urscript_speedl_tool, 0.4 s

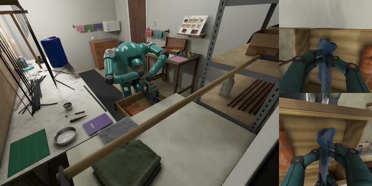R 39 733 1132, 23 97 3, 72 -19 67, 3, tips 0 -10 142, 12 11 145, -12 11 145. L 124 730 1025, 28 96 0, -78 23 -59, 3, tips 0 9 143, 12 -11 146, -12 -11 146. Base. Camera 1554, -3 54 84, 100 5 0

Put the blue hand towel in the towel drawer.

speedl(in_tool([0.011, -0.050, 0.017, -0.05, 0.00, 0.00]), a=5) # right
rq_move(255) # right
set_thumb([0.000, 0.000, 0.000]) # right
set_index([0.000, 0.000, 0.000]) # right
set_middle([0.000, 0.000, 0.000]) # right
speedl(in_tool([-0.003, 0.050, 0.015, 0.05, 0.01, 0.01]), a=5) # left
rq_move(255) # left
set_thumb([0.000, 0.000, 0.000]) # left
set_index([0.000, 0.000, 0.000]) # left
set_middle([0.000, 0.000, 0.000]) # left
set_base([0.000, 0.000, 0.000])
